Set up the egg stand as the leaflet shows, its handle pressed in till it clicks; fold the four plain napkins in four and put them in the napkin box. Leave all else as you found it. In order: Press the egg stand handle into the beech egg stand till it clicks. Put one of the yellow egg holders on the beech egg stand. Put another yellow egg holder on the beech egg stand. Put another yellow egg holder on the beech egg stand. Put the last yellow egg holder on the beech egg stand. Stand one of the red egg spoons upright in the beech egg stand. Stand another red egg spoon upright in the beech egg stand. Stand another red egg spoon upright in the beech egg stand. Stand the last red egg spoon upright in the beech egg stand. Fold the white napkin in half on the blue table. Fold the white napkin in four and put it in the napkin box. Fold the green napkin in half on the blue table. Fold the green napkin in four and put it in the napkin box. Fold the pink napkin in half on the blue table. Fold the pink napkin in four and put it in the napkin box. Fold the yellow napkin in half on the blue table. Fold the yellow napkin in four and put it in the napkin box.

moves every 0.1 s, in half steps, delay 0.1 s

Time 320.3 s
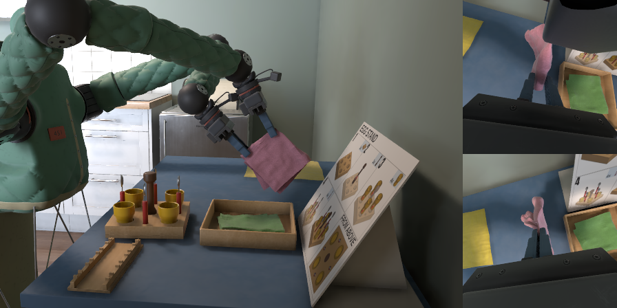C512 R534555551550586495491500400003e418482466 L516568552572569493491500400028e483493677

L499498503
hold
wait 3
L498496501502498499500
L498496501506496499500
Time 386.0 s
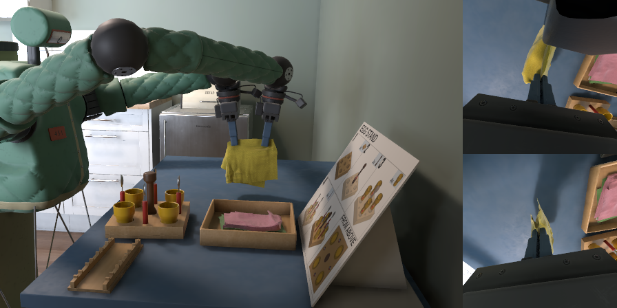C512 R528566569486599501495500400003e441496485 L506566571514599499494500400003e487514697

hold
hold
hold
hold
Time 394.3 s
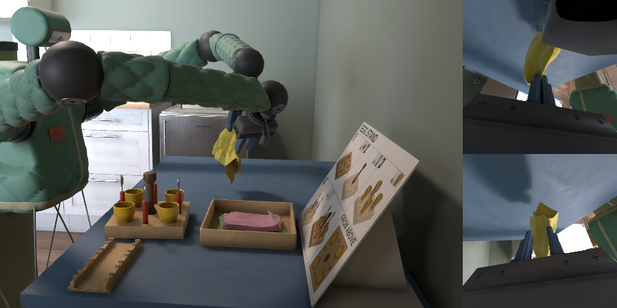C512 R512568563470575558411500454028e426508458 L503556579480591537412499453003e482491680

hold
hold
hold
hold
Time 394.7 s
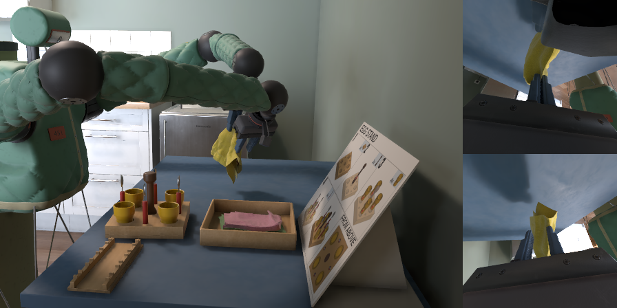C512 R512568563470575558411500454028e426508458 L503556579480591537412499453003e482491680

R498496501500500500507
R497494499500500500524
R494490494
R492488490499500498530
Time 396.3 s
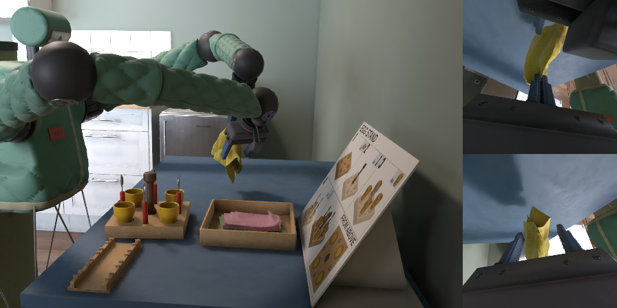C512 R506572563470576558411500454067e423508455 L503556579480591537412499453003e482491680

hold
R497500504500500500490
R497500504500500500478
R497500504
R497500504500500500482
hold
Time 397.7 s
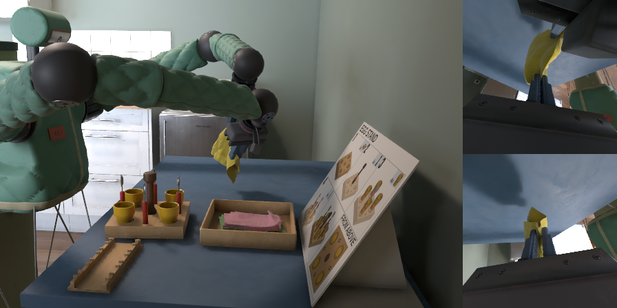C512 R506573563470575558411500454010e423509455 L503556579480591537412499453003e482491680

R499496503499500498495
hold
hold
hold
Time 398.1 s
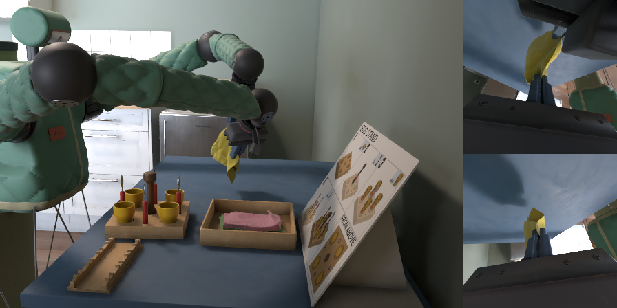C512 R506573564470576558411501454003e423509455 L503556579480591537412499453003e482491680

hold
hold
hold
hold
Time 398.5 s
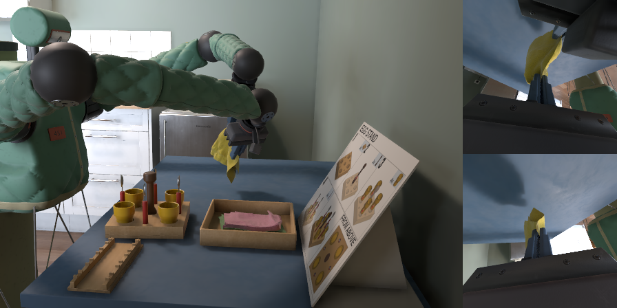C512 R506573564470576558411501454003e423509455 L503556579480591537412499453003e482491680

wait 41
R503496501497498499500 L498498501499498498500e500500488
R506496499496494497500 L499500498496494497500e496488489
R512494493494488497500 L499500494493490495500e492482490
R521492488490484494500 L499502489488484495500
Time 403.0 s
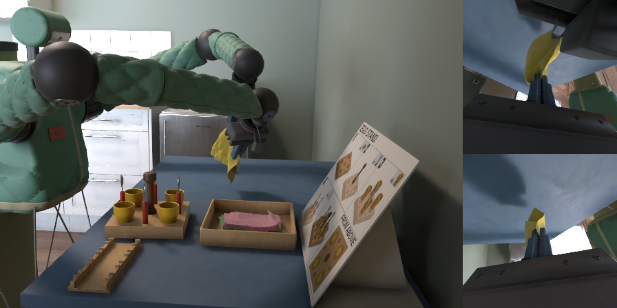C512 R507573563469577556413501451003e425508457 L503556578479591535413500451003e480487680

R527492487489482492500 L499504485485480494500e502506504
R529490486488478491500 L502506483484476493500
R530490484485476490500 L503506480485476490500
R528490485485476490500 L500506479485476490500
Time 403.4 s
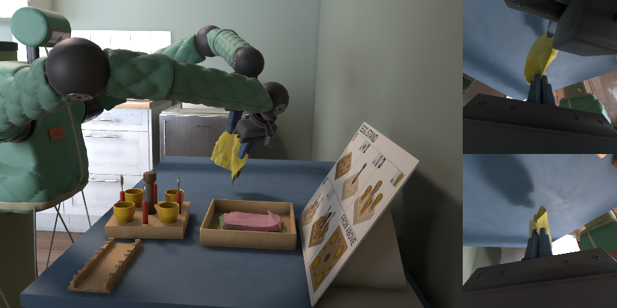C512 R514571559466584543423501437003e430505463 L504558574480596521423498436003e479486683

R526492486487476489500 L500506479486476492500e513528507
R525492487490476490500 L503504480488476491500e514528504
R525492487488476491500 L504506477490476490500e509518500
R520492487488476491500 L504506477489476488500e504508495
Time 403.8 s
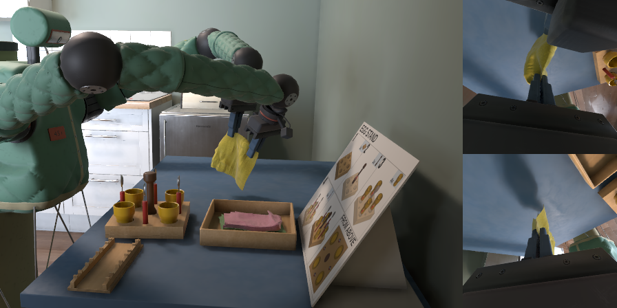C512 R519570556466589531433500425003e434503470 L504559569484598510434497425003e480488685

R518492488489476488500 L504506477491476487500e502504492
R518492488489476488500 L504504477492476489500e503502489
R518492488490474490500 L504504475492476489500
R518494488490474490500 L504506475493476488500
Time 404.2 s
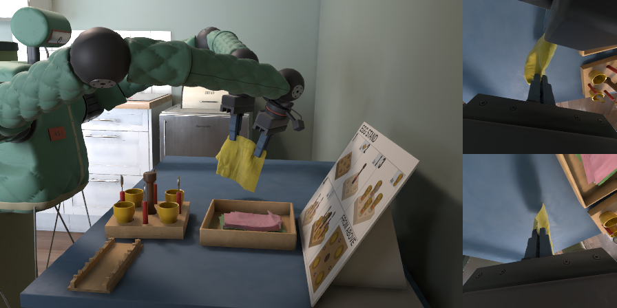C512 R524569553469593517448499415003e436500474 L506561564491600502448497415003e479486685

R517494489490474490500 L504508475493474488500
R518494490490476490500 L504506475494474489500
R516494491490476490500 L506504474494474489500
R515494490492474490500 L506504474493474488500
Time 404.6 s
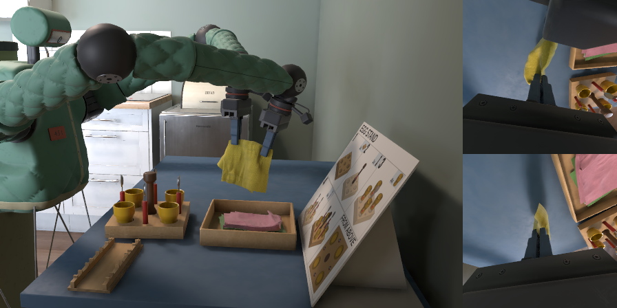C512 R528569550474596505465495406003e438498478 L507563558500600497465497406003e478484681

R513492491492472490500 L505506472495474487500e500492466
R511494492492474489500 L505508472496476489500e498492460
R508494493492476490500e511498519 L506506474497478490500e500496463
R508496493493480492500 L505504479498480492500
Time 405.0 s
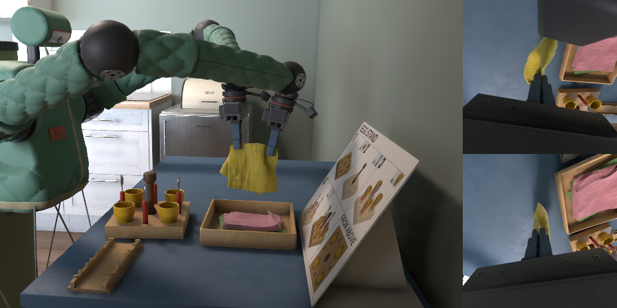C512 R531568548481598495483492402003e438496479 L509565552509599494483496402003e477480675

R506494499494486494500 L503502485497484495500
R502498499498492496500 L502500492498490496500
R501496502499494498500
R498496501
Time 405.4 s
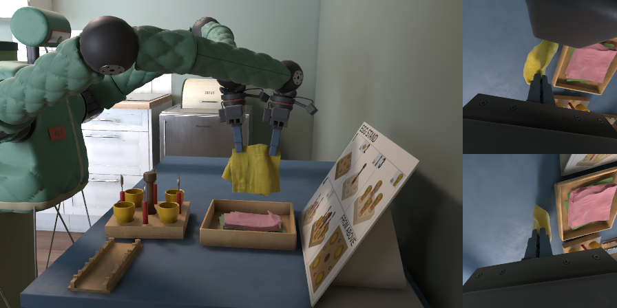C512 R532568547485598491492490401003e438495480 L510566549513599494493495400003e476479672

hold
hold
hold
hold
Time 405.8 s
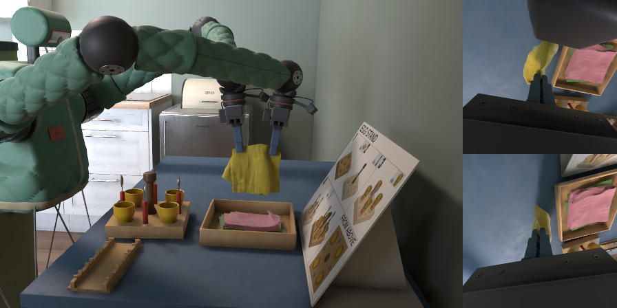C512 R532568547485598490493489401003e438495480 L510566549513599494493495400003e476479672

hold
L497498504
hold
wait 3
R499500498 L499498498
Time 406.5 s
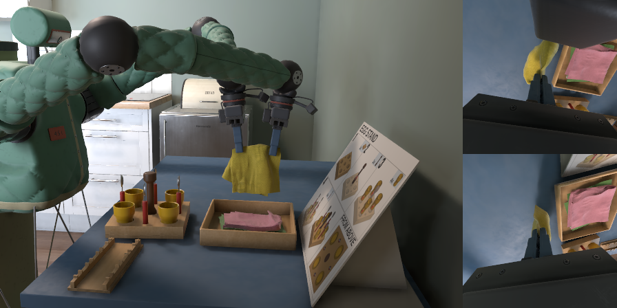C512 R532568547485598490493489401003e438495480 L510566549513599494493495400003e476479672

R499502494503500501500 L499502494
R499506487504502500500 L499506485501500497500
R500508479506502499500 L499508478
R498512471509500500500 L498510471
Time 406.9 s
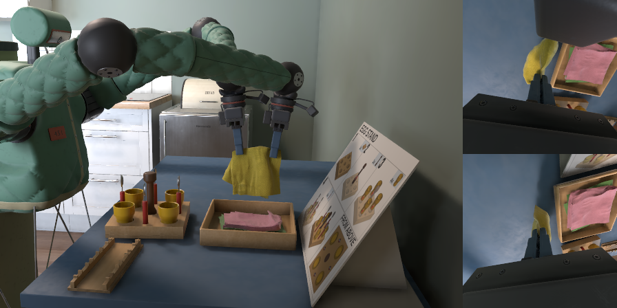C512 R533570544485599493492492401003e437497477 L510568546514599495492496400003e477480669

R498512467509500500500 L499512469e510518456
R498512467509500500500 L500512466
R496510468508500498500 L498510467501500497500
R496510468508500498500 L495510466499500498500
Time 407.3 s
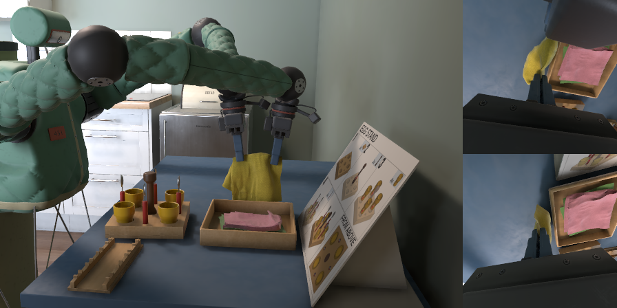C512 R533573537486599500492499400003e433501470 L510571538515599495492496400003e477481661

R495510466507500501500 L495508466
R495508466507500501500 L495508466
R495508466506500499500 L495508466497500499500
R495508466506500499500 L495508466e507522459
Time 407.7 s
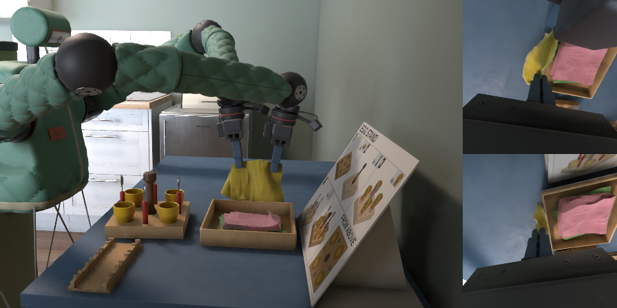C512 R532576529486599506492504400003e430505464 L509574531515599494492495400003e478484654

R494508469506500499500 L493508467e506522458
R493508467506500499500 L496508468e506526458
R493512467506500499500 L496512468e506530458
R495512466507500501500 L494512469e506528458
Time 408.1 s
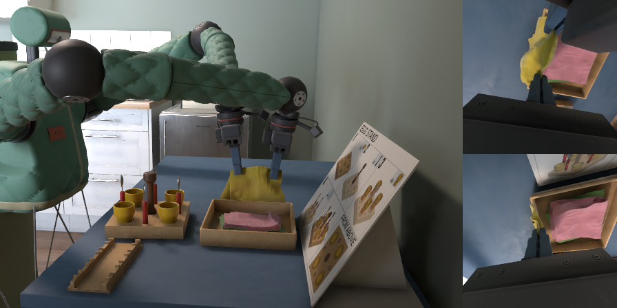C512 R531578521487599510492509401003e426508458 L508577523515599494492495400003e478486646

R496512468507500501500 L494512469e506528458
R494512469508500498500 L494512469e505530456
R495514471508500498500 L495514471e505532456
R495516471509500500500 L494516469500498500500e505532454
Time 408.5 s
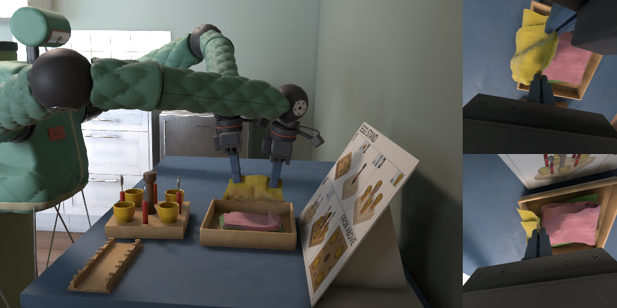C512 R530582513487598517493516402003e422512453 L507581515515599494492495400003e478488639

R495516471509500500500 L497518470e504532452
R494516472509498500500 L495518471
R494516472509498500500 L495516471502500499500
R495516471509500500500 L495516471504498500500
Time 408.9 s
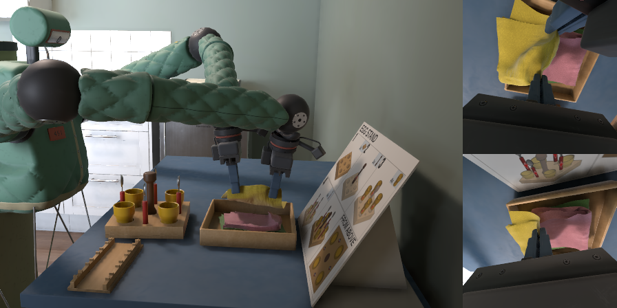C512 R529587507487596524493523403003e419517448 L507585508515599495493496400003e478492632

R495516471508500498500 L493518470506498499500
R495516471508498498500e498526492 L495518471506498499500
R495514471509498500500 L495516471506498499500
R495512471509498500500 L495514471506498499500e490534437
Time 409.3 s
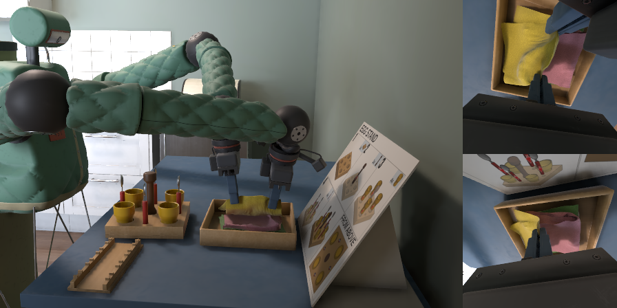C512 R529591500488595530494530405003e416521445 L506590501515599501495502400003e476496622

R494510469511498499500 L496512468506498499500e487532434
R493508467 L495510466506500499500
R495506466504500500500 L492508465504500500500
R495504471 L494504469502498499500
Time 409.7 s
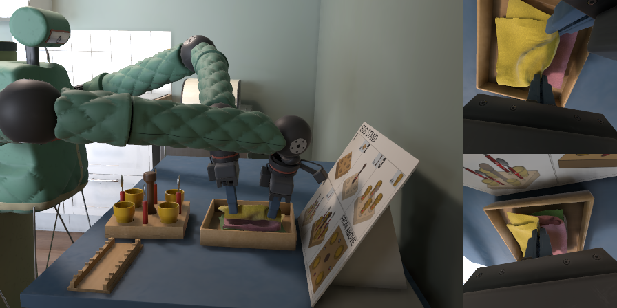C512 R528593492488593535495535406003e413525441 L505592493515599505495506400003e473499611

R495502475500498500500 L495502475502498499500
R496498484 L498500483
R497496490 L496498489
hold
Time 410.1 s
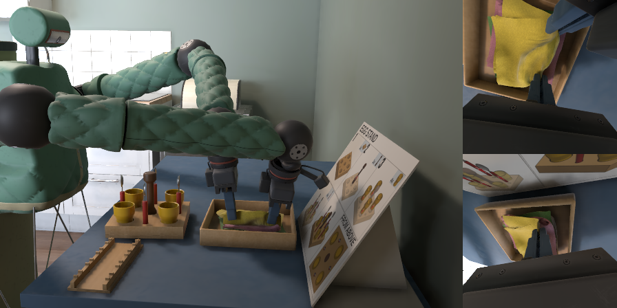C512 R527594489487593535496534406003e411526440 L505593489516599506496507400003e471502606

hold
hold
R498492505498500501500 L498494505
R500488509 L499488510
R502478517496500500500 L501480518498500501500
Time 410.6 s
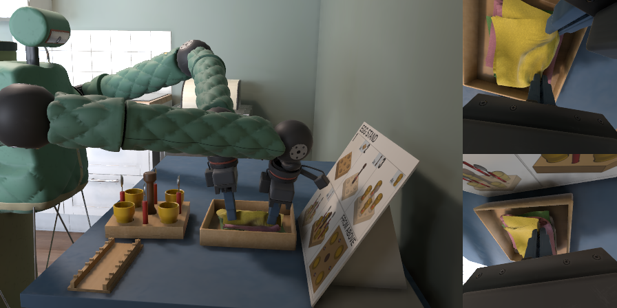C512 R527593489487593534496534406003e412525441 L505593490516599506496507400003e472501607

R502470524493500499500 L502472524496500502500e507500512
R502462529493500499500 L500464530496500502500
R501460531491502500500 L499458532496500500500
R501458531491502500500 L500458534494500501500
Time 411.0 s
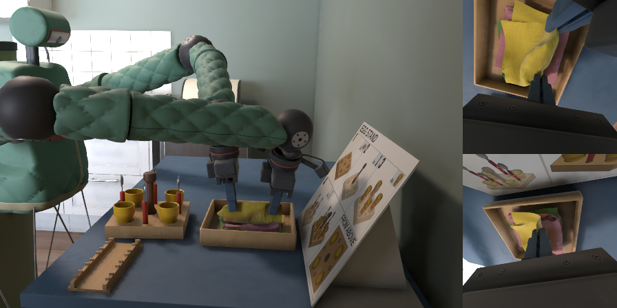C512 R528587493487595530496530405003e414520443 L505587494515599503496504400003e473496614

R500460534491500500500e526476527 L500458534494502501500
R499460532491500500500e526478527 L500458534494502501500
R500460534491502500500e526482527 L500458534496500500500
R499462535491502500500 L500462537496500500500
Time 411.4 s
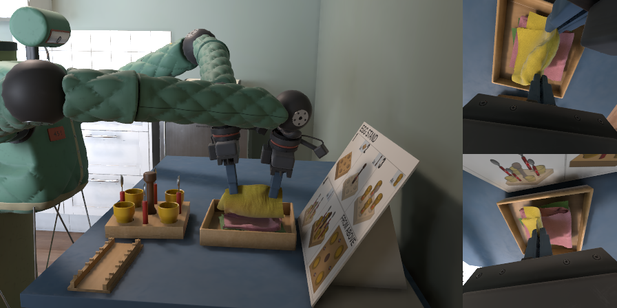C512 R529580500487596523495523403003e416514447 L506579501514599499495500400003e475491624

R498462538491500500500 L498462538e506488531
R497464540492502502500 L498462542498502501500e506488531
R498464542492502502500 L496462543e506492531
R498472542491502500500 L497470545e508498535
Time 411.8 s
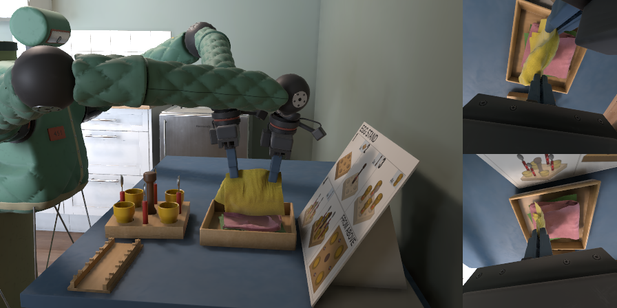C512 R529572508487598518493517402003e419508451 L506571509514599497494498400003e475485634

R497476545491502500500 L497476545498500501500e508498535
R495484546491500500500 L497484545
R495492549491500500500 L496490548
R495496549491500500500 L496494550499500498500
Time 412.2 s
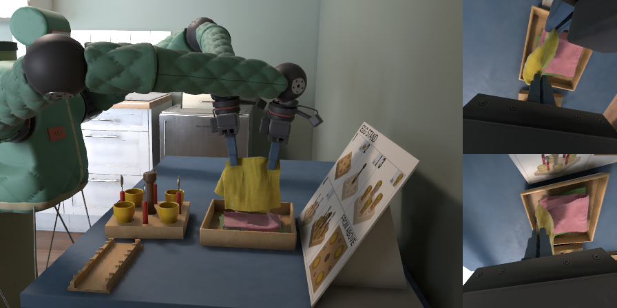C512 R528569517487598511492510401003e422504456 L506567519514599496493497400003e476482644

R496496550491500500500 L494496551497500499500
R494494551491500500500 L493496549e508504539
R494496551491500500500 L493496549e507504537
R492498548493500499500 L492498548498500501500e509508536
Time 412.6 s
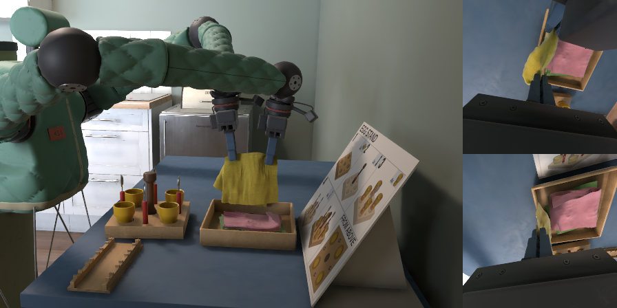C512 R528568528486599505492504400003e426500462 L505567529514599494493495400003e476479655

R492502548494500501500 L492502548e509510541
R489510547494500501500 L490510549498502501500e510514538
R488518545494500501500 L489518547497502499500e510516540
R488520545493500499500 L488522545496500500500e512518539
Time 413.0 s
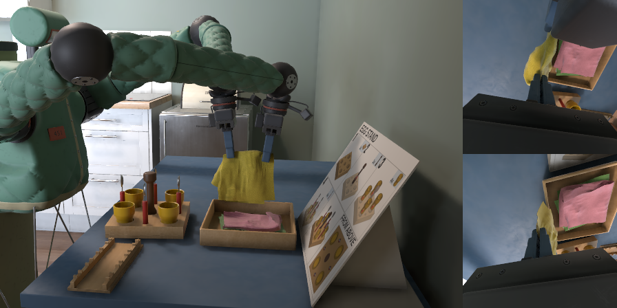C512 R526571538486599500492498400003e430499467 L503569539514599493492494400003e476479665

R489520542493502499500 L487520543496500502500
R488522545492502502500 L488520545496500502500
R490520544492500502500 L489520547496500500500
R491518546493500499500 L492518548493500499500
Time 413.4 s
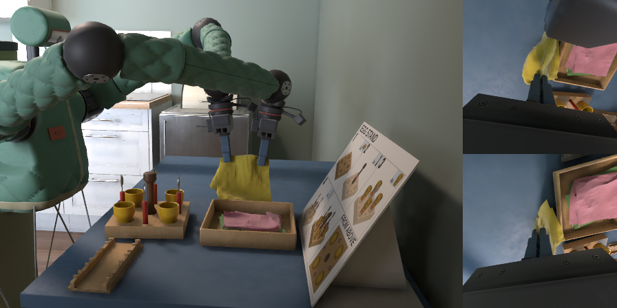C512 R524576547485599494491493401003e435498473 L501574549513599490492491401003e477481675

R491516546493502499500 L493516545494502501500e506520545
R491516546491502500500e532504546 L493518545494502501500
R494516547491500500500e534504550 L493518545494500501500
R497514545494500501500e532508546 L495514546494500501500
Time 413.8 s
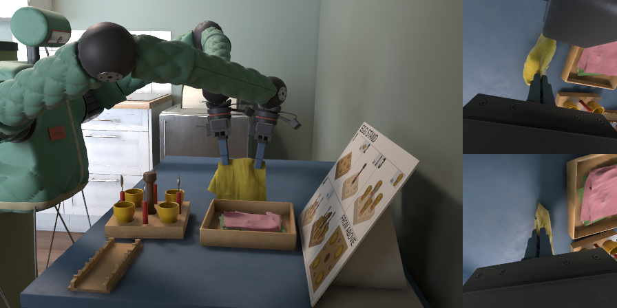C512 R522580557485598488491486401003e439497481 L499579559513598484491485401003e477483686

R497516545494500501500 L498514547494502501500
R497516545493502499500 L498516547491502500500
R499514544491502500500 L500518546491500500500
R501516543491500500500 L499518544491500500500
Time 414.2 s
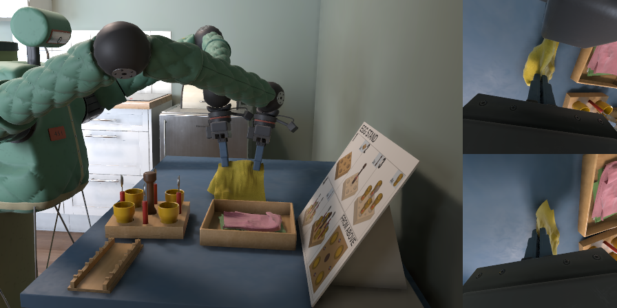C512 R522584566484597484490482402003e445497490 L499582568512597479490480402003e476487699

R502518542493500499500 L501520543494500501500e503530546
R502520540494502501500 L502522540494500501500e501530543
R501522538492502502500 L501522538491502500500e500534546
R502524538491502500500 L502524540491502500500
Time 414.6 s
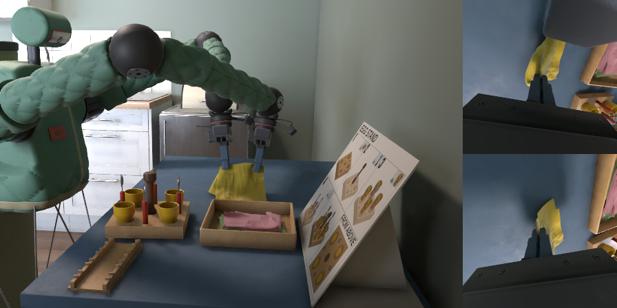C512 R523589576483596477489475404003e450499500 L500588578512595473490474404003e475492711

R501522536491500500500 L502522538491502500500
R500524534489500501500 L501526536489502501500
R502526533489502501500 L501528536489502501500
R501526536491502500500 L501528536489502501500
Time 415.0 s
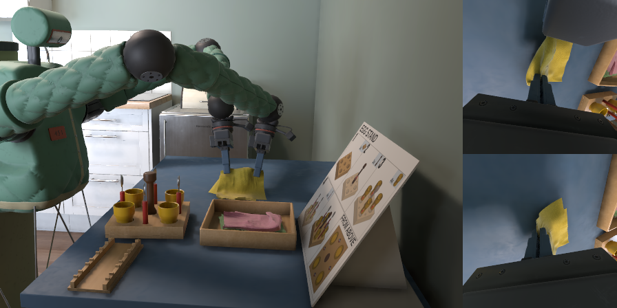C512 R524595584482594470489468406003e455501510 L501594587511593465489467406003e473500723

R500526534491502500500 L500526534491502500500
R500522530491502500500 L501526531492500502500e495536537
R499518523493502499500 L501520527494500501500
R500510516496500500500 L498514517496500500500
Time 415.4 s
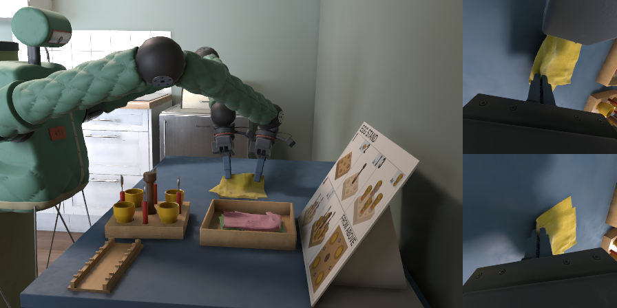C512 R525600590481592465488462408003e458504520 L502599593509591460488461409003e471506732

R500506509 L498508508
L499502503
hold
hold
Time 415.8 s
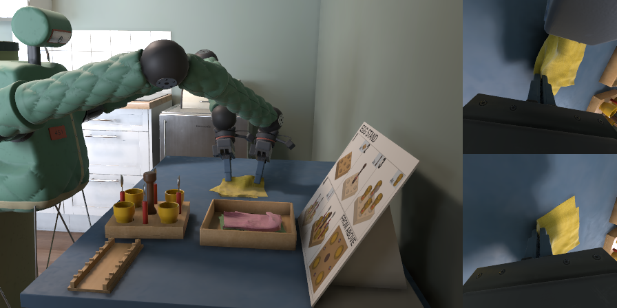C512 R525602592481591463488461409003e459505522 L502601595509591459488460409003e471507733

hold
hold
R497498499
R497498495 L497498495
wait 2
